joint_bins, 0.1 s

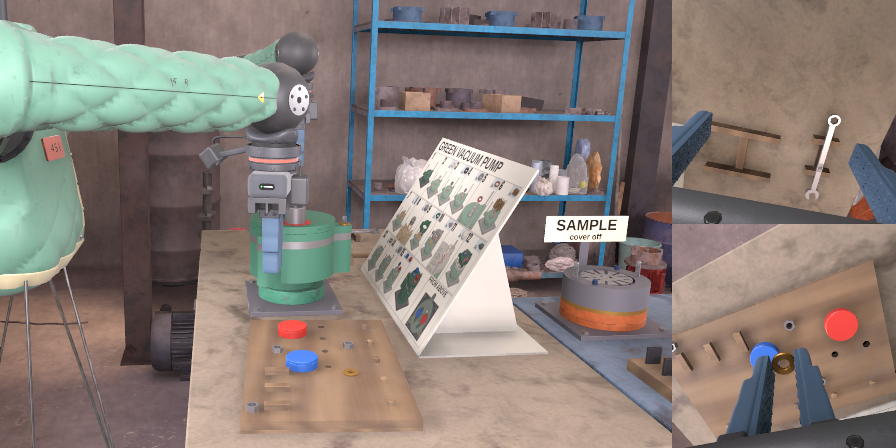R joints -27 99 30 131 97 -87 54, 533 -449 141, 0 -1 -100, 16 99 -1, 18. L joints 99 46 -85 126 -79 96 -96, 593 120 207, 0 0 -100, -6 100 0, 110. Torso joints 547. Camera 508 -1324 389, 12 97 -22, 99 -11 3

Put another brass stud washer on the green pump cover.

127 138 131 132 133 135 143 28 128 128 128 128 128 128 128 255 128
